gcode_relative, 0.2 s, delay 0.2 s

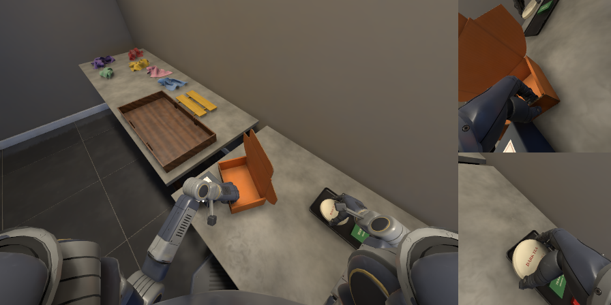R 301 -415 908, 6 12 -99, 87 -48 0, 94, tips 16 -5 125, 21 103 125, 4 105 125, -13 99 122, -28 100 104. L 360 -2 855, 10 3 -99, -27 96 0, 0, tips 15 -39 125, 22 -52 126, 4 -53 124, -13 -52 122, -28 -51 110. Base. Head 0 52. Camera 107 -1 1526, 62 0 -78, 0 -100 0

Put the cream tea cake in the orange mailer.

T1 G91 G1 X0.0 Y0.0 Z0.0 A0.0 B0.0 C0.0 S79.3
T2 G91 G1 X-9.3 Y-29.9 Z-0.2 A0.1 B-0.4 C3.0 S0.0
